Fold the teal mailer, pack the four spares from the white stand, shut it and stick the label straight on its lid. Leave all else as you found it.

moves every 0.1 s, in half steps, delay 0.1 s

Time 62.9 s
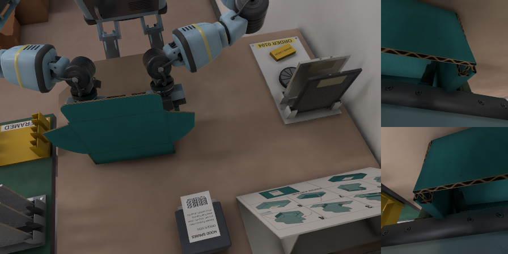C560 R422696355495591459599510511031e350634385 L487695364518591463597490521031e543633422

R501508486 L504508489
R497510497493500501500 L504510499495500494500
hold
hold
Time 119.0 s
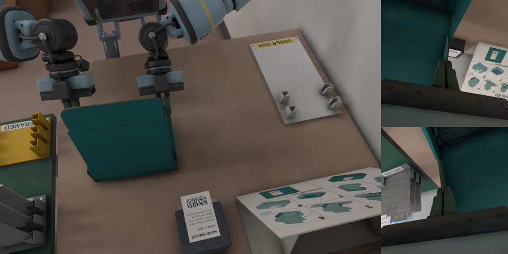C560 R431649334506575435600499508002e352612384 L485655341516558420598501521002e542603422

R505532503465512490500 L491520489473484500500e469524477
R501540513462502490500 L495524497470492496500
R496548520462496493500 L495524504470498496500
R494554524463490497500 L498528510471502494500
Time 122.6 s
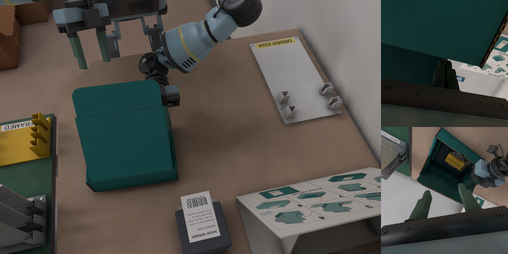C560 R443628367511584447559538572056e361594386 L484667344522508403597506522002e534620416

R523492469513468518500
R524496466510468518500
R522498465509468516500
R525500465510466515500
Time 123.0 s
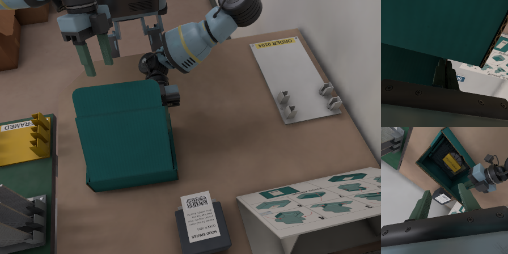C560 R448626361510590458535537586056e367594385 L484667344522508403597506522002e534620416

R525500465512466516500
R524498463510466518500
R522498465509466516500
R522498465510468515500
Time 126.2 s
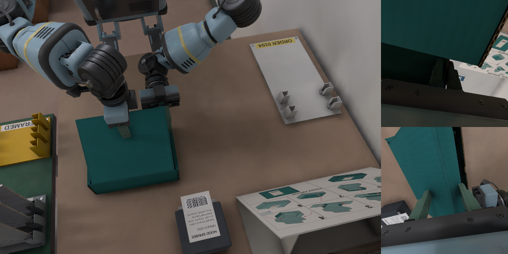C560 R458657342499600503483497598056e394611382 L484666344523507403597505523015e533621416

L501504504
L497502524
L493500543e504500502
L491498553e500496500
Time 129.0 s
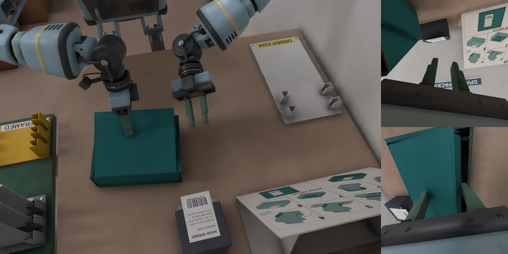C560 R456672351506595470482531593072e377616380 L507659343515531406591459501030e556606432

R496524511540498510500 L508508467509520468500e500500500
R498520507538500507500 L507504468508522469500
R498528504531500505500 L504512470508522469500e499500498
R498526501520500504500 L499510469506522471500e496506495
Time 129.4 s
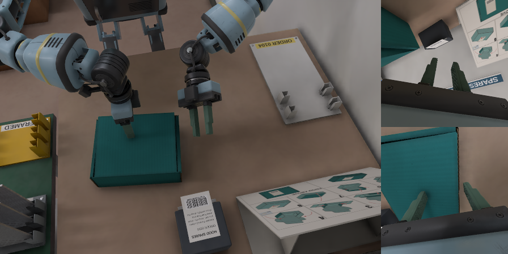C560 R456676354501600497481503598075e383620380 L509660336509535407578439485030e556605432

R498528501511500504500 L498514470506524471500e495504494
L498516467506524471500e493506492
L497516466504524470500e492508491
L495524470504526470500e492510491
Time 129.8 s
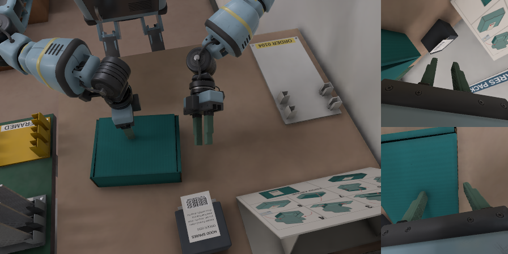C560 R456676354500600504481496598075e385620380 L509662330501538408558425470030e554606431

L497516469502526472500e492508491
L497518469505524472500e487506488
L497520469505524472500e477494483
L497518469504526470500e476494481
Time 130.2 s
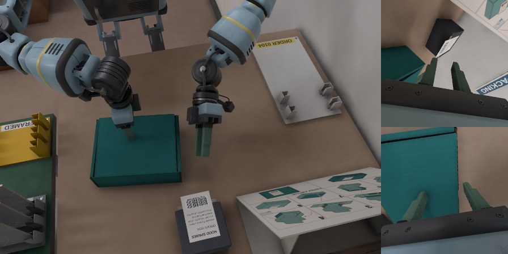C560 R456676354500600503481497598075e385620380 L508666324493541409534416459030e552608428

L497518469504526470500e478498484
L498520470505524472500
L497520469505524472500
L498518470503524473500
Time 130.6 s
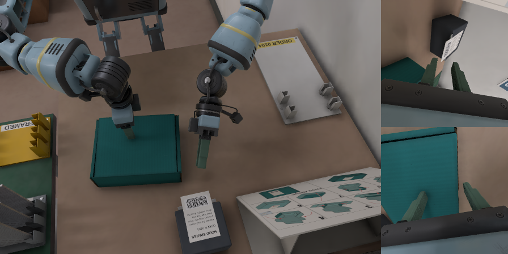C560 R456676354500600503481497598075e385620380 L507670318485546413506412452030e547607424

L499510480501514483500
L501504492500504494500
hold
hold
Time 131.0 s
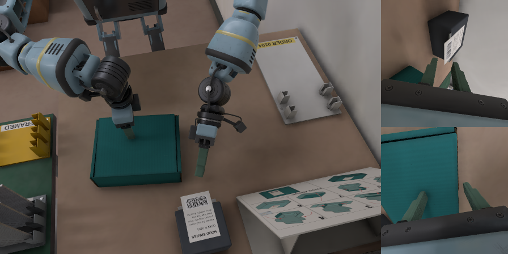C560 R456676354500600503481497598075e385620380 L506672314482550415489413451030e541605421

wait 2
L502506496
hold
L502506496
hold
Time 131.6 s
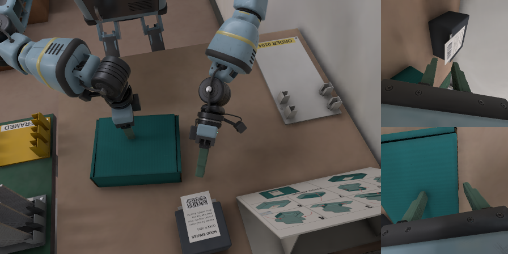C560 R456676354500600503481497598075e385620380 L507672314482550415490413451030e541606421

hold
L502502496
hold
Le507508502
Le513516502
Le515522505
Le514522504
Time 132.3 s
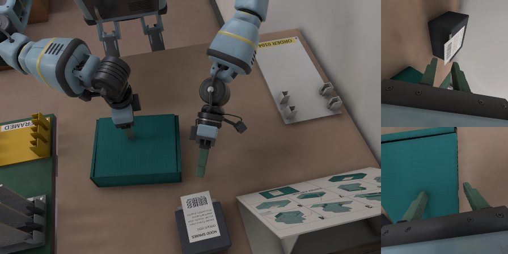C560 R456676354500600503481497598075e385620380 L507672313482550415490413451030e543607422

L499502496e515526505
Le517530507
Le516526510
Le515530508
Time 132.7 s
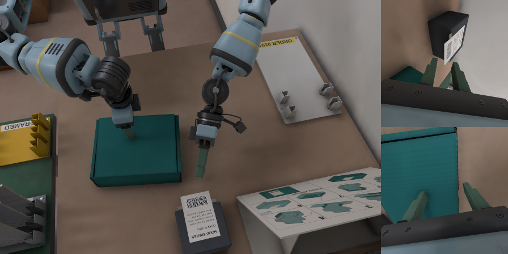C560 R456676354500600503481497598075e385620380 L507672313482550415490413451030e546613423

Le514534507
Le515532511
L500504497e512536508
Le511538509
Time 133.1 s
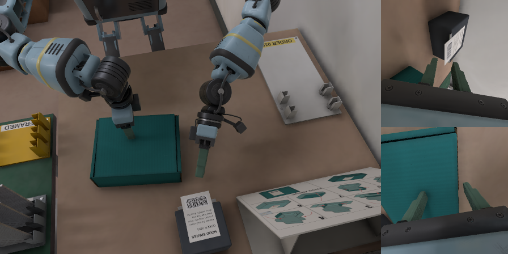C560 R456676354500600503481497598075e385620380 L507672314482550415490413451030e549619425

L499504496e509540511
Le505542506
L500504497e505544509
L500502497500502500500e504544510
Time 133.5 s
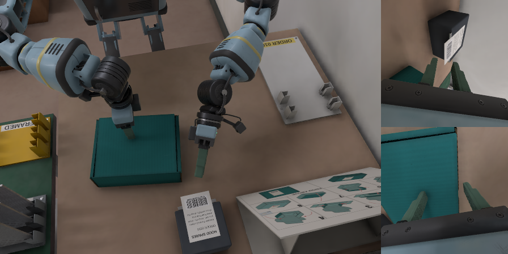C560 R456676354500600503481497598075e385621380 L507672314482550415490413451030e551628426

Le501544510
L500504497e498548510
Le495548510
L499502496e491546508
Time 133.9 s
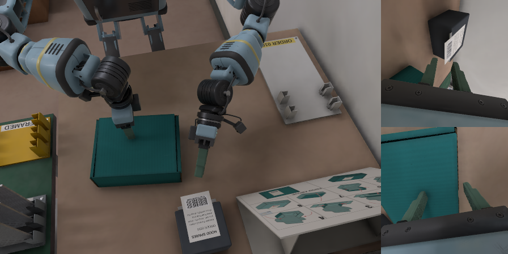C560 R456676354500600503481497598075e385620380 L507672314482550415489413451030e551637429

Le488544508
L504500499501498502540e490536504
L515494514515498505540e507506508
L522488531529500509540
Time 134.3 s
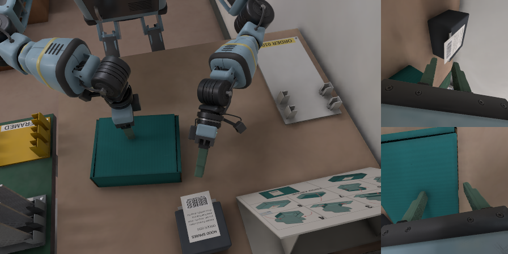C560 R456676354500600503481497598075e385620380 L507672314482551416490414451039e549646430

L524480537535500510532
L521486540538500510500
L510490536536500511500
L502498536536498511500
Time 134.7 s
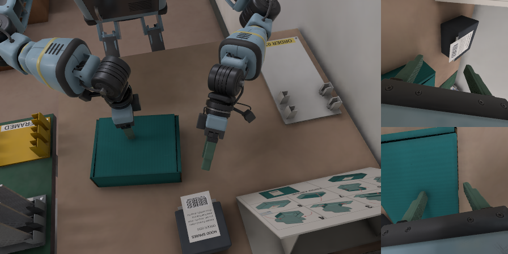C560 R456676354500600503481497598075e385620380 L511668322478567429496427432085e553640431

L490504535538498510500
L481506533535500510500
L474510531535500510500
L469512532536500511500
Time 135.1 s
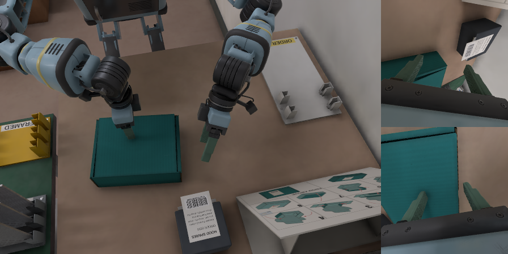C560 R456676354500600503481497598075e385620380 L509668330472581449501447415085e552636429

L467514532536498511500
L464514531536498508500
L464514531536500508500
L464514531536500511500
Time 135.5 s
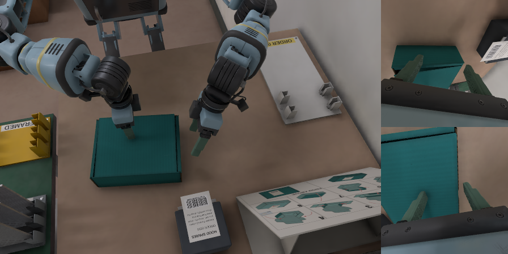C560 R456676354500600503481497598075e385620380 L502670338466589471505471404085e546635425

L464514531536500511500
L465512527532500509500
L479508516520500504500
hold
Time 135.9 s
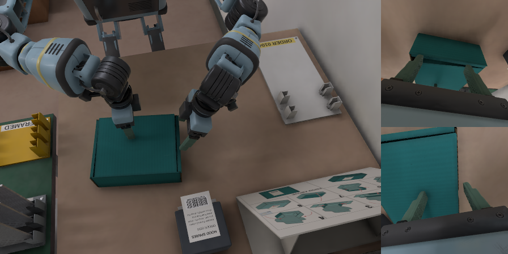C560 R456676354500600503481497598075e385620380 L494672345458591495507497400085e539635420

hold
R500526503507500502500 L502504496
R506522500498504501500 L502514496e504498502
R511516501489508499500 L502526496
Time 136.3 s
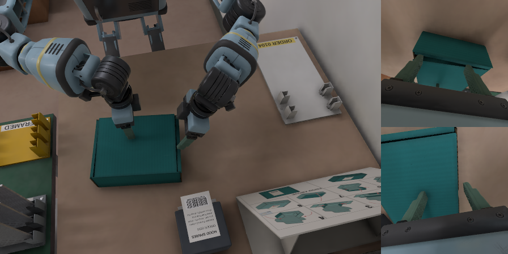C560 R456676354500600502482498598075e385620380 L493673346458591497507500400085e538635420

R517510501482510497500 L503528495
R521502500479510497500 L503528495
R518492500476510497500 L502516499500498500500
R514486498478508496500 L503512500500498500500
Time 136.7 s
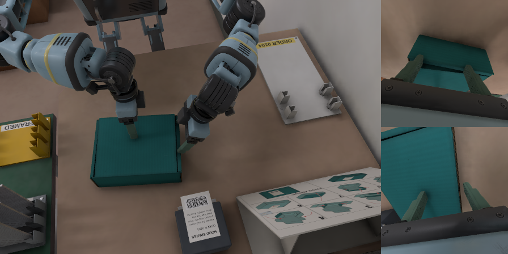C560 R459677354501599486489514598075e384620380 L493677345458590497506499400085e538636420

R508492491487506498500
R504500486
R503502485500500500500
R503500485
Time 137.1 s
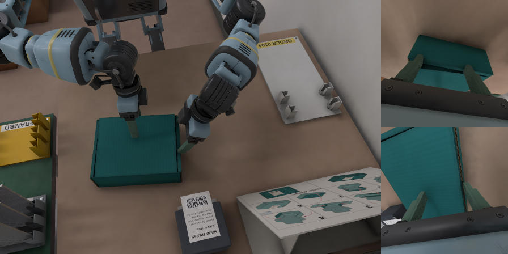C560 R461675352502597478493523597075e385618380 L493677345457590497507500400085e539636420

R502484487506500500500
R502466487508500501500e510476502
R502456487511500501500
R501454486511500501500
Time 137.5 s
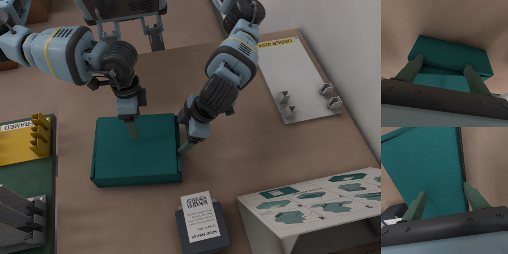C560 R461670350501598482492518598076e386616381 L493677345457590496507499400085e539636420

R501458486511500501500
R501458486511500501500
R503460485511500501500
R501460483511500501500
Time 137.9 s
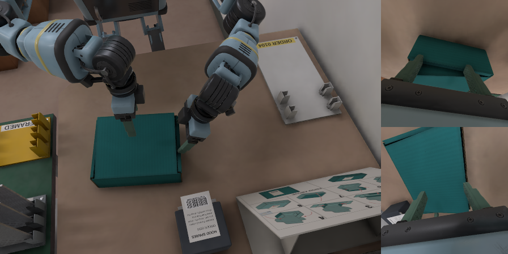C560 R461661347500600491493509599075e389612381 L493677345457590496507499400085e539636420

R501462480511500501500
R500462476511500501500
R502466475511500501500
R503470476511500501500
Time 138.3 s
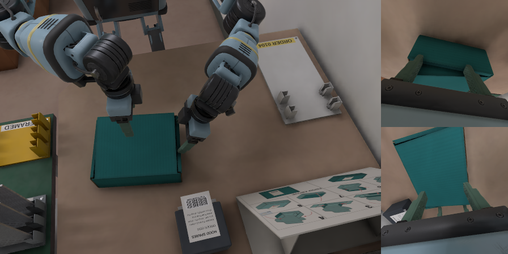C560 R461652343500600500493500600075e396609383 L493677345457590496507499400085e539636420

R503482485
hold
hold
R500500497
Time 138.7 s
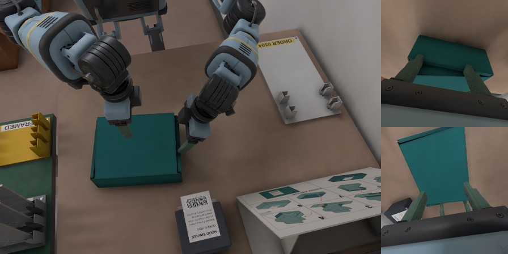C560 R461649340500600504492496600075e402607385 L493677345457590496507499400085e539636420

hold
hold
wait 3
R500504497
hold
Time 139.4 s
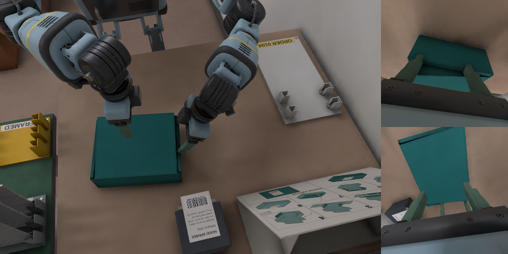C560 R462649340500600504493496600075e402607385 L493677345457590496507499400085e539636420

hold
hold
R503516513492500499500
R506532529480500499500
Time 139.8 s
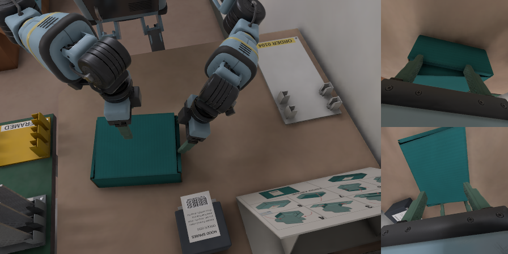C560 R462650340500600503493497600075e402607385 L493677345457590496507499400085e539636420

R506540537475500498500e439508484
R507544542472500498500e448504489
R510550545470500499500
R511554540472500498500
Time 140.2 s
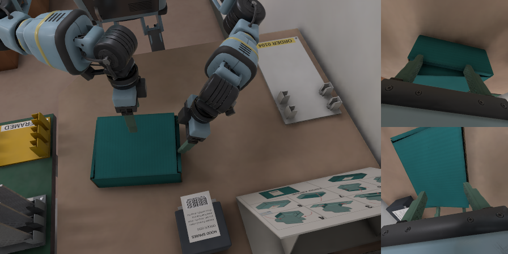C560 R463659349501599483493517598075e391609382 L493677345457590496507499400085e539636420

R508558528476500497500
R504560505
R504552486
R503530479500500500500
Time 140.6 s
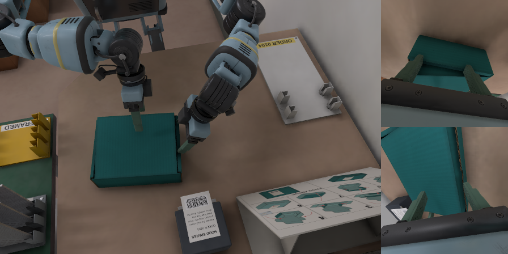C560 R464671353502595469493531595075e387613381 L493677345457590496507499400085e539636420

R503512479
R503504479
R502500477500500500500
R501492480503500500500
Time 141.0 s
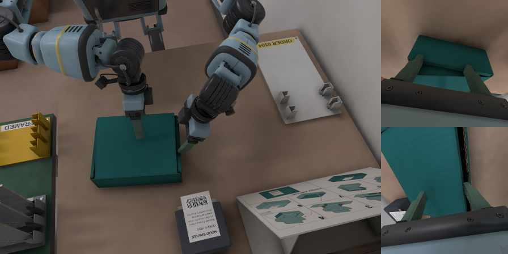C560 R465673349502595470493530595076e388616381 L493677345457590496507499400085e539636420

R501482483504500499500
R502478487504500499500
R502480490504500499500
hold
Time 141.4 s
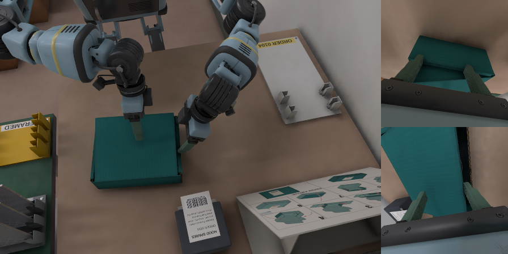C560 R465670348502597474492526596076e389615381 L493677345457590496507499400085e539636420

R502496493
hold
hold
R499486490503500500500e504486502
R499472487507500502500
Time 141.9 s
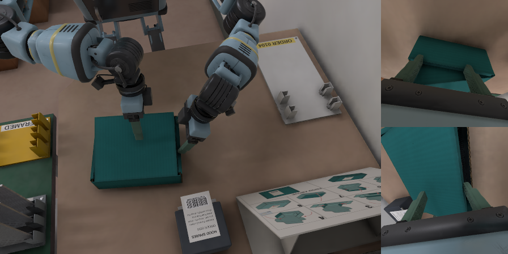C560 R465669347502597476492524597076e390615381 L493677345457590496507499400085e539636420

R498468483508500501500
R500472484508498501500
R500470482508500501500
R501470483508500501500
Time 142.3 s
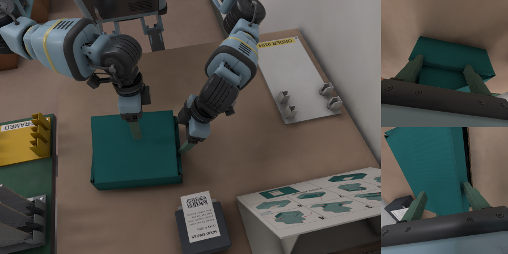C560 R465662345501599483491517598076e392611382 L493677345457590496507499400085e539636420

R500470497506500500500
R498470513
R492466531
R487464543496500498500
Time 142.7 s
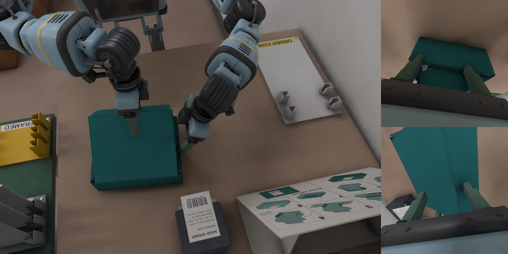C560 R464655346501599486491514599075e394609382 L493677345457590496507498400085e539636420

R475476556e452478497
R461490568e444484496
R455502573e439494497
R455508576
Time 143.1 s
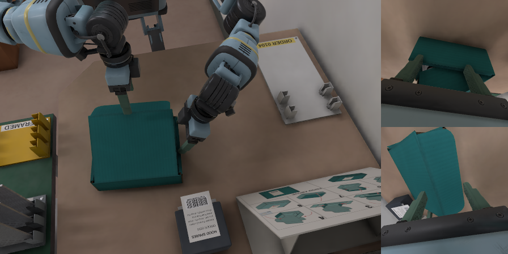C560 R458651359502599484491516598075e384605382 L493677345457590495507498400085e539636420

R459516575498500501500
R465524570
R480518544500500500500
hold
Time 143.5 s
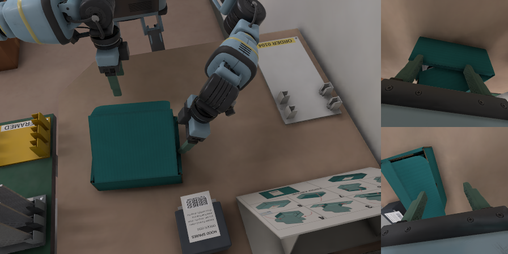C560 R450654374502598482491518598075e373606381 L493677345457590495507498400085e539637420

R501502502
hold
R499506498
R495528497
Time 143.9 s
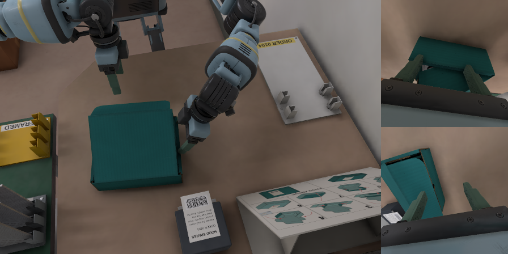C560 R449655375502598483491517598075e372606381 L493677345457590495507498400085e539637420

R492552494500498500500
R492558488e490522498
R497550481500498500500e496520498
R502538475
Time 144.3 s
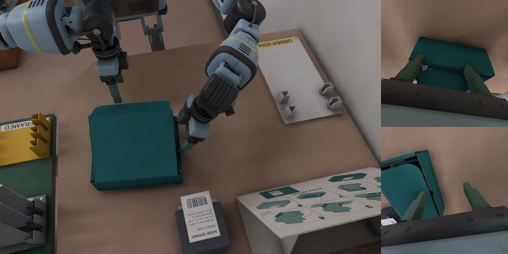C560 R448665373502598483490518598075e370610381 L493677345457590496507498400085e539637420

R502534472
R503534473
R503538479
R503544485
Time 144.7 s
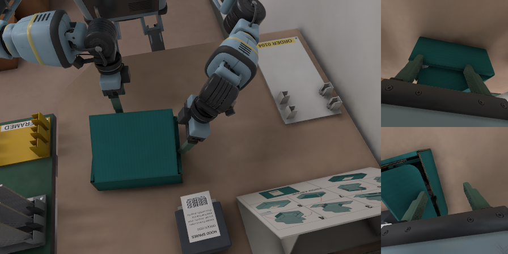C560 R448672368502598483490518598075e370615380 L493677345457590495507498400085e539636420

R501548489
R501552489
R502558487
R502560487e510526499
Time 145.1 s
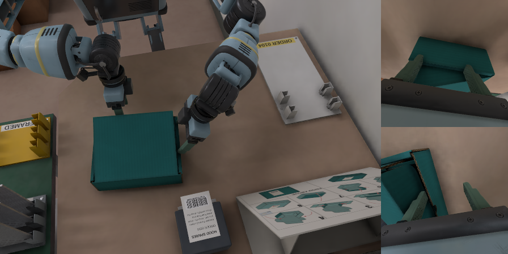C560 R449683366502598483489517598075e371620380 L493677345457590495507498400085e539636420

R501556486e506522500
R501546489
R501534492
R500528494
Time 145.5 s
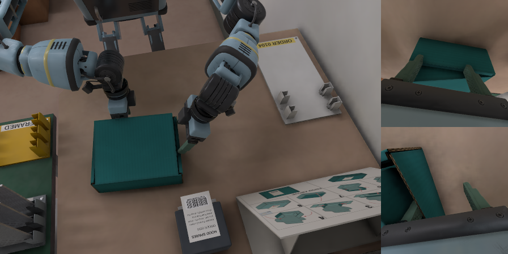C560 R449693364502598482489518598075e372626380 L493677345457590495507498400085e539636420

R500526497
R500518497
hold
hold
R502512487503500500479
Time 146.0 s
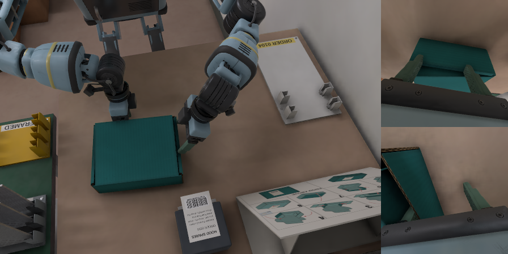C560 R449695364502598481490519598075e372627380 L493678345457590495507498400085e539636420

R502510477500500500500
R503514482497500500500
R502516487493500498500
hold
